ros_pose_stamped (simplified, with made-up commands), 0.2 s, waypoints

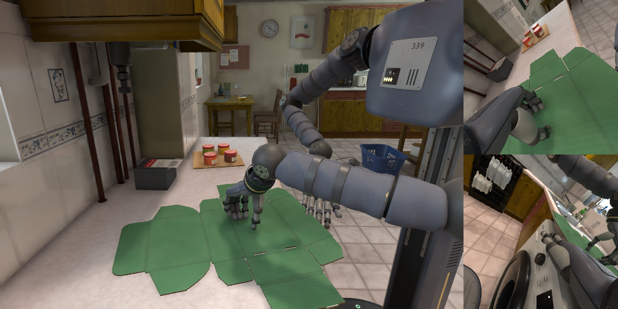R 266 -46 862, 10 17 -98, 51 84 20, 29, tips 55 104 74, 27 143 97, 5 153 102, -18 145 97, -37 120 90. L 500 -13 927, 1 0 -100, -21 98 0, 35, tips 15 -22 124, 21 -71 125, 4 -74 125, -12 -73 122, -27 -74 109. Base. Camera 680 547 1305, -22 -92 -32, -97 24 -1
right_pose: {position: {x: 0.2658, y: -0.0456, z: 0.8624}, orientation: {x: 0.267, y: 0.959, z: 0.095, w: 0.026}}
right_gripper: {position: 0.0293}
right_thumb: {thumb_x: 0.0551, thumb_y: 0.1039, thumb_z: 0.0741}
right_index: {index_x: 0.0266, index_y: 0.1432, index_z: 0.0966}
right_middle: {middle_x: 0.0047, middle_y: 0.1531, middle_z: 0.1022}
right_ring: {ring_x: -0.0178, ring_y: 0.1451, ring_z: 0.0974}
right_little: {little_x: -0.0373, little_y: 0.1196, little_z: 0.0896}
left_pose: {position: {x: 0.5002, y: -0.0126, z: 0.9273}, orientation: {x: -0.108, y: 0.994, z: 0.001, w: 0.004}}
left_gripper: {position: 0.0353}
left_thumb: {thumb_x: 0.0150, thumb_y: -0.0221, thumb_z: 0.1241}
left_index: {index_x: 0.0210, index_y: -0.0709, index_z: 0.1249}
left_middle: {middle_x: 0.0036, middle_y: -0.0739, middle_z: 0.1251}
left_ring: {ring_x: -0.0124, ring_y: -0.0726, ring_z: 0.1217}
left_little: {little_x: -0.0275, little_y: -0.0742, little_z: 0.1092}
base: {forward: 0.0000, left: 0.0000, turn_left: 0.000}

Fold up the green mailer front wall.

right_pose: {position: {x: 0.3089, y: -0.0531, z: 0.9156}, orientation: {x: 0.228, y: 0.966, z: 0.118, w: 0.026}}
right_gripper: {position: 0.0298}
right_thumb: {thumb_x: 0.0555, thumb_y: 0.1035, thumb_z: 0.0742}
right_middle: {middle_x: 0.0048, middle_y: 0.1531, middle_z: 0.1022}
right_ring: {ring_x: -0.0179, ring_y: 0.1450, ring_z: 0.0975}
right_little: {little_x: -0.0424, little_y: 0.1240, little_z: 0.0810}
left_pose: {position: {x: 0.5004, y: -0.0104, z: 0.9135}, orientation: {x: -0.108, y: 0.994, z: 0.009, w: -0.001}}
left_gripper: {position: 0.0360}
left_thumb: {thumb_x: 0.0131, thumb_y: -0.0242, thumb_z: 0.1243}
left_index: {index_x: 0.0211, index_y: -0.0768, index_z: 0.1258}
left_middle: {middle_x: 0.0043, middle_y: -0.0724, middle_z: 0.1257}
left_ring: {ring_x: -0.0124, ring_y: -0.0727, ring_z: 0.1217}
left_little: {little_x: -0.0274, little_y: -0.0747, little_z: 0.1095}
base: {forward: 0.0001, left: 0.0000, turn_left: 0.000}
